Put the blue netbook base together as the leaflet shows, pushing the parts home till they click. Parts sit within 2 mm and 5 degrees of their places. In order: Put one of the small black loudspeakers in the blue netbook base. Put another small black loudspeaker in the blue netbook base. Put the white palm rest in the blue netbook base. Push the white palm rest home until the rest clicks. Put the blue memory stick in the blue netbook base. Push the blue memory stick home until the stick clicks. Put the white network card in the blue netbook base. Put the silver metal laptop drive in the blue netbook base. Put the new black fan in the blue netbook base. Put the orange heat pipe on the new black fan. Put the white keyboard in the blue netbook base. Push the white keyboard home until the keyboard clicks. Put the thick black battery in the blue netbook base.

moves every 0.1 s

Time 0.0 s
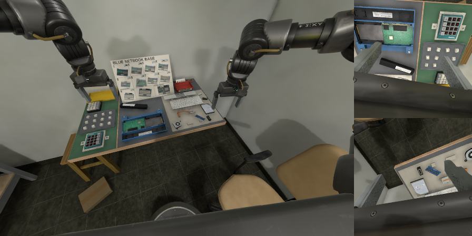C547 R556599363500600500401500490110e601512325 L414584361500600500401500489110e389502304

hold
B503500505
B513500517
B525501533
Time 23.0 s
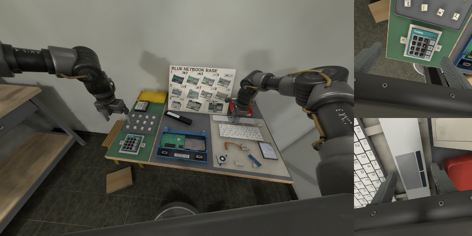C547 R592648387500600500513500599064e604550332 L424613353500600500599500487110e386518311

hold
R500500500500500500460
R500500500500500500460
R500500500500500500460
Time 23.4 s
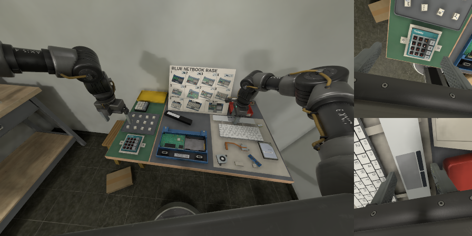C547 R592648387500600500513500599064e604550332 L424613353500600500599500487110e386518311

R500499500500500500460
R500500500500500500460
R500500500500500500490
R500498499500500500490
R500487499500500500490
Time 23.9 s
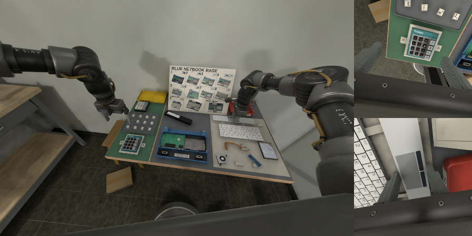C547 R592648387500600500513500599048e604550332 L424613353500600500599500487110e387518311

R498476499500501500500
R491471494500508500500
R481476486500518500500
R468485477500532500500
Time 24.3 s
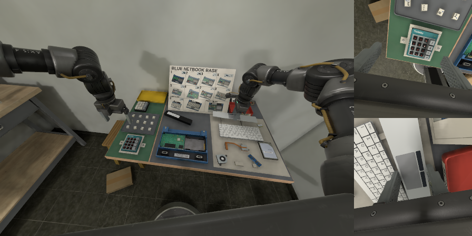C547 R588638384500600501525499597048e607544330 L424613353500600500599500487110e387518311

R458494470499544500500
R452499465499550501500
R451500465499551501500e497506502
R450500464499551501500
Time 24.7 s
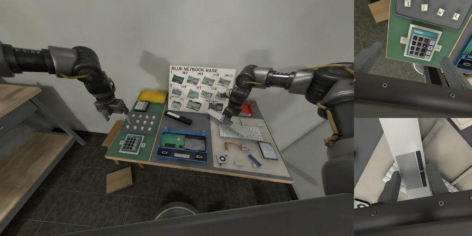C548 R570637371500600501579500562048e609546329 L424613353500600500599500487110e386518311

R449500465499551500500
R452500465499550500500e481500510
R452500466499549501500e474495512
R454500466499548501500e472492512
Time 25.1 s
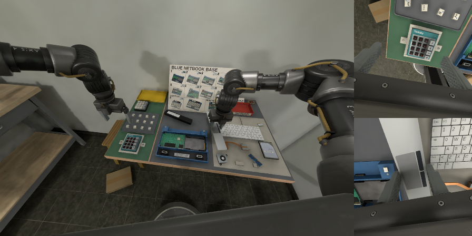C547 R552636359500600501600500504048e601545333 L424611353500600500599500487110e386517311

R452499466500549501500e464491514
R452501464499550500500e459492514
R450498466499551500500e454492514
R452501465499551500500e451494512
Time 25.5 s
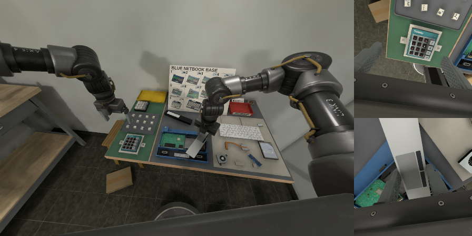C547 R532636345500600501579501439048e585542339 L424612353500600500599500487110e386517311

R451499465500551501500e449496510
R451500464499551501500e447500507
R452500466499550501500e443496503
R463504473499540500500e454498501
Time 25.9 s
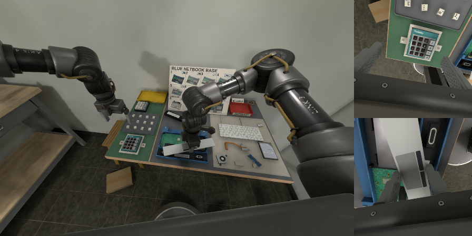C547 R510637329500600500512500401048e563541343 L424613353500600500599500487110e386518311

R475507482500527500500
R488513491500514500500
R495517496
R499514499
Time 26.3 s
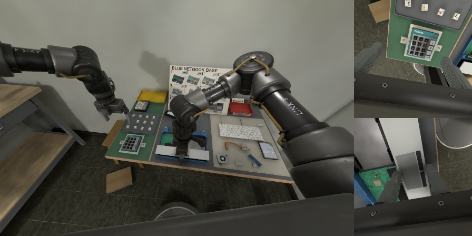C547 R503641324500600500486501401048e554545343 L424612353500600500599500487110e387517311

R500506500500500501500
hold
hold
hold
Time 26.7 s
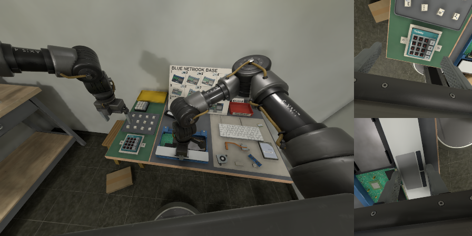C547 R503643324500600500486500401048e554547343 L424612353500600500599500487110e387517311

R501503500
R501507500
R500507500
R500504500
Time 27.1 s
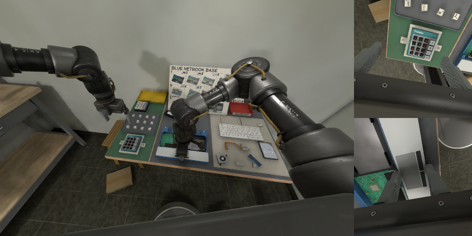C547 R503645324500600500486500401048e554548343 L424612353500600500599500487110e387517311

R500502500500500500500
hold
hold
R500500500500500500500
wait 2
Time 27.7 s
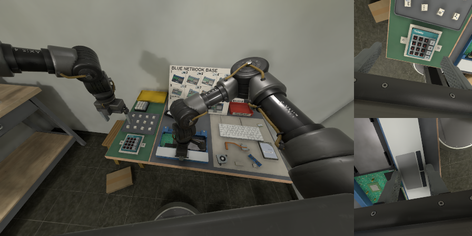C547 R503645324500600501486501401048e554548343 L424612353500600500599500487110e387517311

hold
R500500500500500500510
R500500500500500500508
hold
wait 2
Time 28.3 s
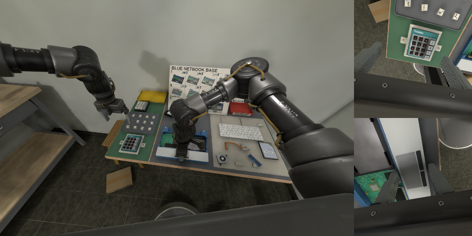C547 R503645324500600501486501401056e554548343 L424612353500600500599500487110e387517311

R500498500
R500495499499500500467
hold
R501498500
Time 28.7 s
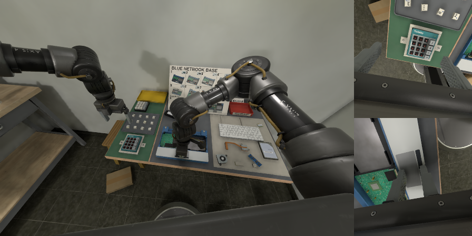C547 R503644324500600500486500401027e554547343 L424612353500600500599500487110e387517311

hold
hold
R500502500
R500505500
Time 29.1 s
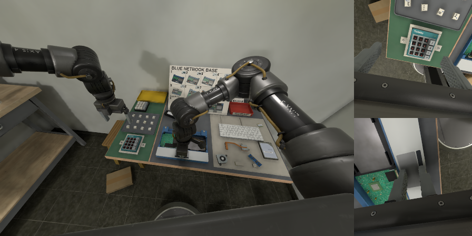C547 R503644324500600500486500401023e554547343 L424612353500600500599500487110e387517311

R500507499
R500508499
R500509499
R500511500
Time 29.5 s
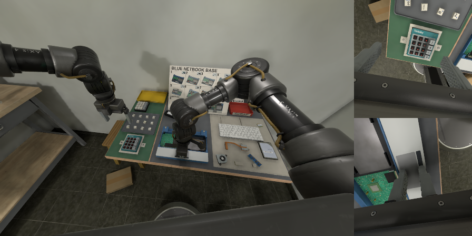C547 R503645325500600500486500401022e554549343 L424612353500600500599500487110e386517312

hold
hold
R500505500
R500498500
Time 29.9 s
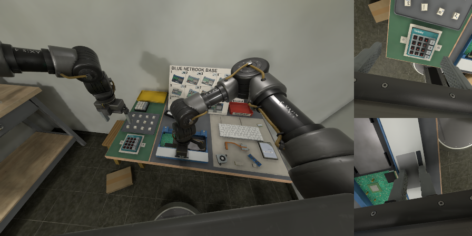C547 R503645324500600500486500401023e554548343 L424612353500600500599500487110e387517312

R500496500
hold
hold
hold
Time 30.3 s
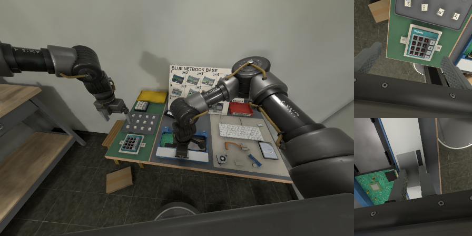C547 R503644324500600500486500401023e554548343 L424612353500600500599500487110e387517311

hold
R504491500500499500500
R510483499500494501500
R521485498499478504500
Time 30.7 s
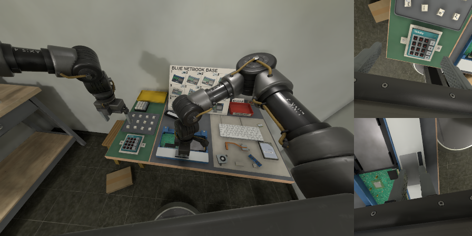C548 R506640324499600500493500400023e557545343 L424612353500600500599500487110e387517311

R531494497498460506540e547493499
R539499497499451508540
R543500497500449509540
R544500496501448510540
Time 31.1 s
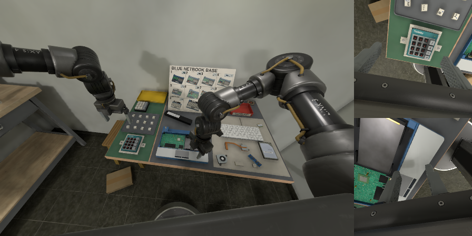C548 R522639322489599495557502418053e579544341 L424613353500600500599500487110e386517311

R544500496502448510537
R545500496504448511500e569503474
R545500496506449512500
R545499496507448513500
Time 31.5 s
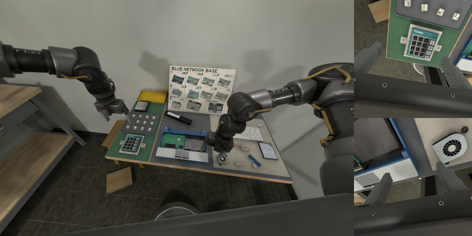C547 R540639321479597489596518477082e607546331 L424613353500600500599500487110e387518311

R545500495508449513500
R545500496509449514500
R544500496510450515500
R544499496512450516500
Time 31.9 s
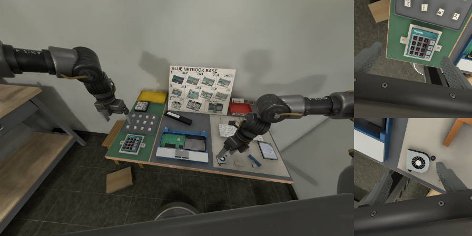C547 R558639319469594483581535547082e630549313 L424613353500600500599500487110e386518311

R544499496514451516500e536501455
R544499496515452517500e530500457
R544499497515452518500e524502462
R544499497516453518500e520503466
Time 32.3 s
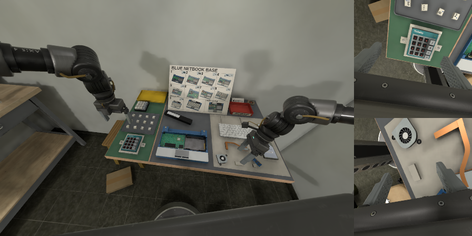C547 R576638318459588478523534591082e643549295 L424612353500600500599500487110e386517311

R543499497518455518500e515500471
R542499496519457518500
R538499496518461517500
R527504497512473512500
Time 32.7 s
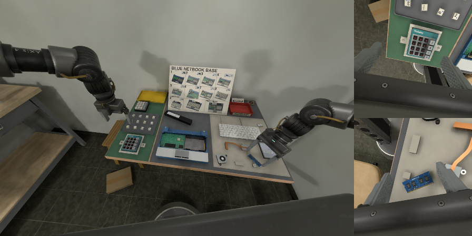C547 R593638316451583474463507593082e648550284 L424612353500600500599500487110e386517311

R513506499506486506500
R504505500502494502500
R501502500
hold
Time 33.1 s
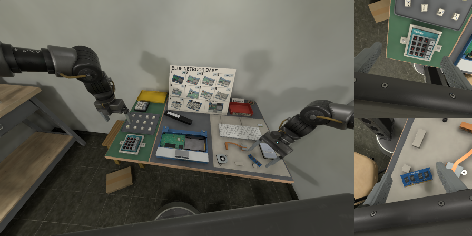C548 R595639316450582473456503590082e649551283 L424612353500600500599500487110e387517311

hold
R500509500500501500500
R500518501
R500521501500501501500
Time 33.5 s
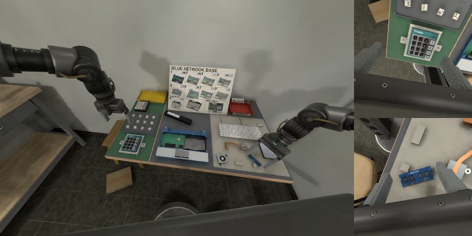C547 R595644316450582473456503590082e648552285 L424612353500600500599500487110e386517311

R500517501
R500510500
hold
hold
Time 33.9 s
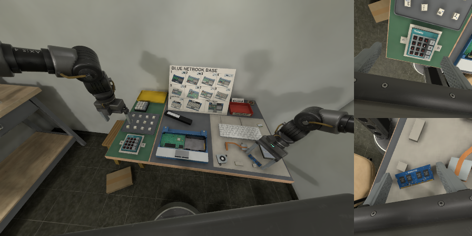C547 R595648316449582473457502590082e647553286 L424612353500600500599500487110e386517311

hold
hold
R500500499500500499460
R500499499500500499460
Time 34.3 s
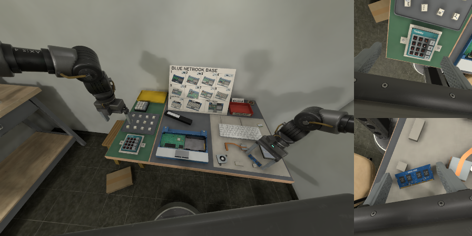C548 R595648316450582473457503590078e647553286 L424612353500600500599500487110e386517311

R500499500500500500460
R500500500500500501460
R500500500500500500490
R500500500500500500490
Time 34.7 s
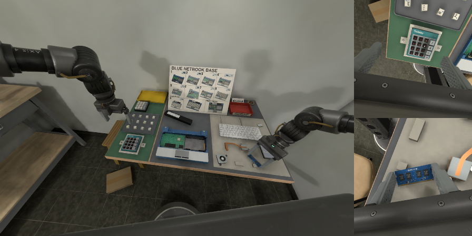C547 R595648316450582473457503590066e647553286 L424612353500600500599500487110e386517311

R499493500500500500490
R499480500
R491473502499504497500
R476475505497512493500
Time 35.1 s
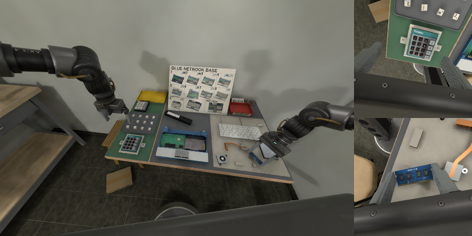C547 R594641316450583474459504591066e648551284 L424612353500600500599500487110e386517311

R459484509495521489500
R444493512494528485500
R436499515494533484500
R432501516495536485500
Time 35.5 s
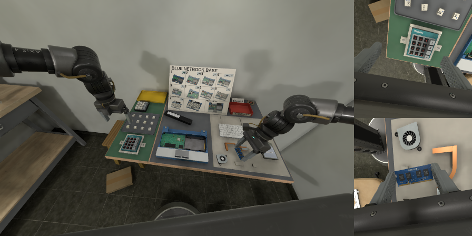C547 R570637322462591485503517599066e643550294 L424612353500600500599500487110e386517311

R431501516497537486500
R433501515498537487500e444495567
R433500515500538489500e428491568
R433500515501539490500
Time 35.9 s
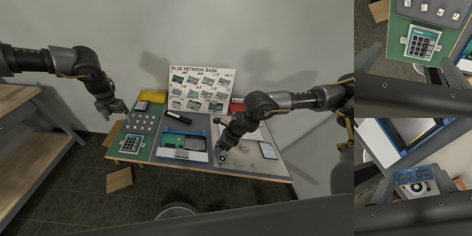C547 R543638328475597500554514583066e621548321 L424612353500600500599500487110e386517311

R432500515502540492500
R432500515503540493500
R433500514505539494500e392486533
R433499515506539495500e388483519
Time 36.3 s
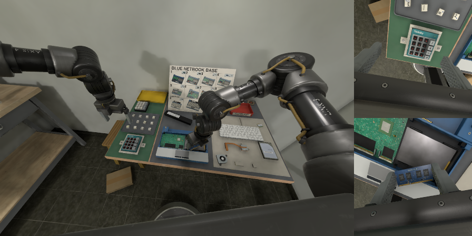C548 R515638335489598515591504542066e580544341 L424613353500600500599500487110e387518311

R435498515508539497500e393486505
R436499513509538498500e400489494
R446503511509532500500e414489486
R462509508507523501500e437496485
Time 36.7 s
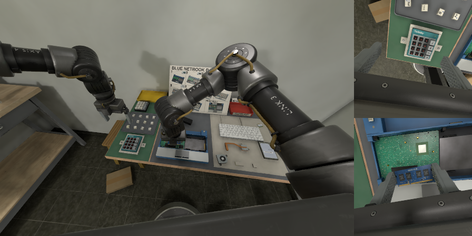C547 R491639340502596529600499494066e540539340 L424612353500600500599500487110e387517311

R479515505504513501500
R492519503
R499517501
R501510500500500500500
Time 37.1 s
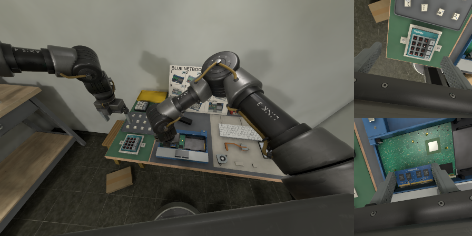C548 R487645341504595531599500487066e530543337 L424612353500600500599500487110e386517311

hold
hold
hold
hold
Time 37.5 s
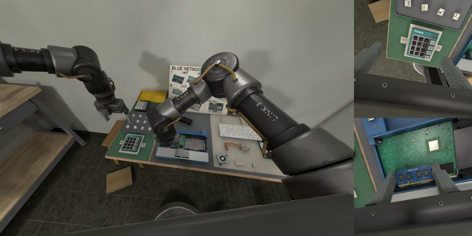C547 R487646341504595531599500487066e530543338 L424612353500600500599500487110e387517311

R501501500
R501503499
R500504499
R500504500
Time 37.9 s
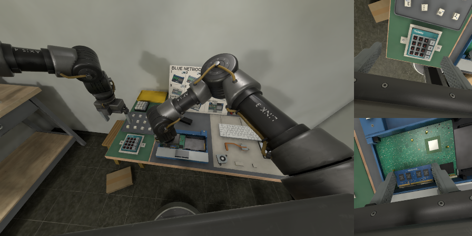C547 R487647341504595531599500487066e530544338 L424612353500600500599500487110e387517311

R500503500
hold
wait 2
R500500499500500500510
R500500499500499500507
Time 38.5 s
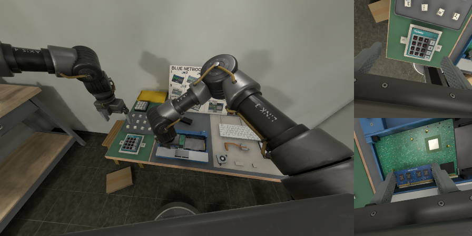C547 R487647341504595531599500486066e529545338 L424612353500600500599500487110e387517311

hold
hold
hold
R501500502500501500500
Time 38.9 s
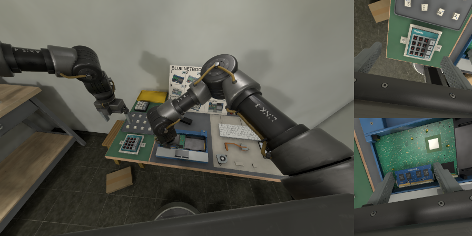C547 R487647341504595531599500487073e529545338 L424612353500600500599500487110e387517311

R501500503
hold
hold
hold
R500500500500500500460
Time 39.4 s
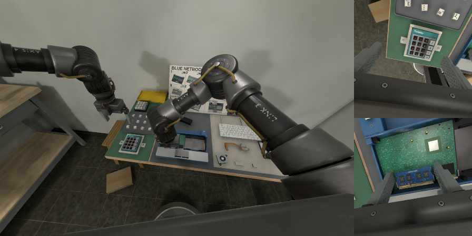C547 R488647342504595531599500486073e530545338 L424612353500600500599500487110e387517311

R500500500500500500460
R500500500500500500460
R500500500500500500490
R500501500500500500490
R500503500500500500490
R500505500
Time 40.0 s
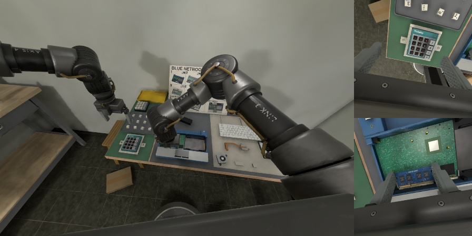C547 R487647342504595531599500486066e530545338 L424612353500600500599500487110e387517311

R500506500
R500507500
R500508500
R500505500
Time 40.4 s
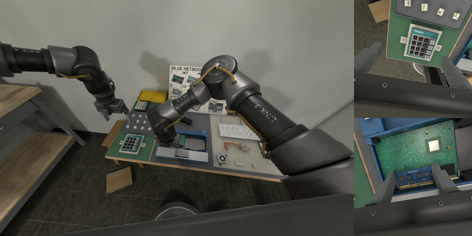C547 R487648342504595531599500486066e530545338 L424612353500600500599500487110e387517312

R500501500
R500499500
hold
hold
hold
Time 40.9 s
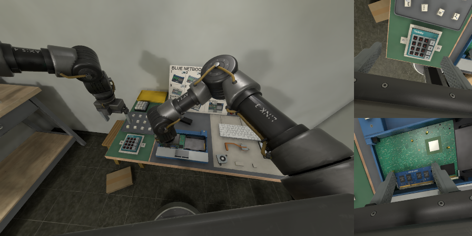C548 R488647342504595531599500486066e530545338 L424612353500600500599500487110e387517311

hold
R500498500
hold
hold
R500498499
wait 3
R501499500500500499510
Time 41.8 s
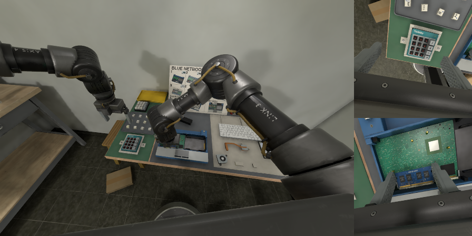C548 R487647342504595531599501486066e530545338 L424612353500600500599500487110e387517311

R501499500500500499507
hold
R500499499
R500493499
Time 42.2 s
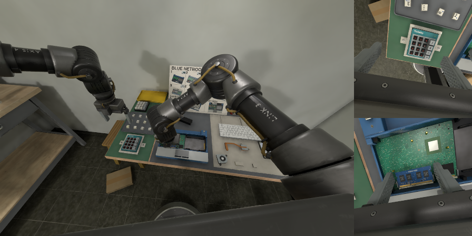C547 R488647342504595531599500486073e530545338 L424612353500600500599500487110e387517311

R502481500
R512476503499506500500
R529481506498516501500e524481505
R547489509497526501464
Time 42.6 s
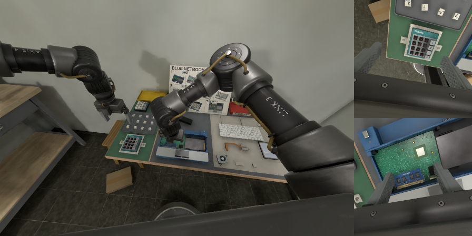C547 R495639343508595529596501472073e535538339 L424612353500600500599500487110e387517311

R560495512496533501500
R568499513496537502500
R569501513496538502500
R569501513497538502500
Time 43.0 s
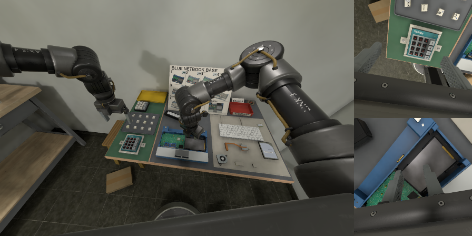C548 R522638348517597517569500428037e557538342 L424612353500600500599500487110e386517311

R569500513497538503500e565501497
R568500513498537503500e567498492
R568499514498538504500e566500487
R566500513499537504500e563502483
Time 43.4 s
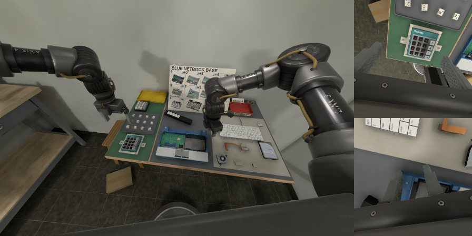C548 R550638354517598504523500403037e584538339 L424612353500600500599500487110e387517311

R567500514499538504500
R566500514500537504500
R565500514501537503500
R565500514501537503500
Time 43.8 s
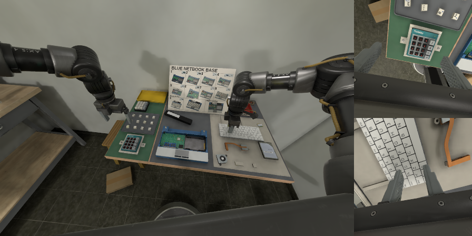C547 R577638359512599496470500405037e608540330 L424612353500600500599500487110e386517311

R565500514501537503500e539504475
R566500515502538504500e535504475
R565500516503537503500e530505477
R566500515503537502500e523506481
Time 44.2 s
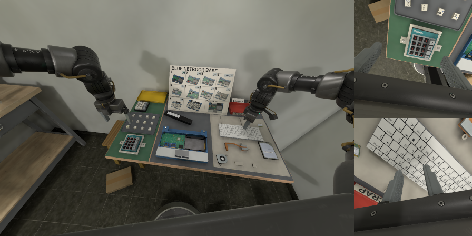C547 R604638366504600495425500434037e622543320 L424612353500600500599500487110e386518311

R566500516504538502500
R562500516504536501500
R557500514504534501500
R543503511503526500500
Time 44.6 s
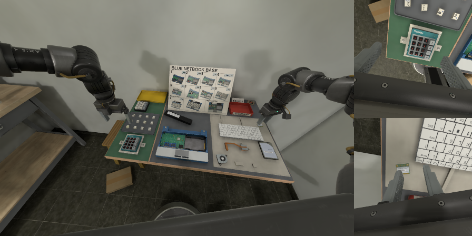C547 R629638371500600499402499478037e627546315 L424612353500600500599500487110e386517311

R525509506502514500500
R510510504501504499500
hold
hold
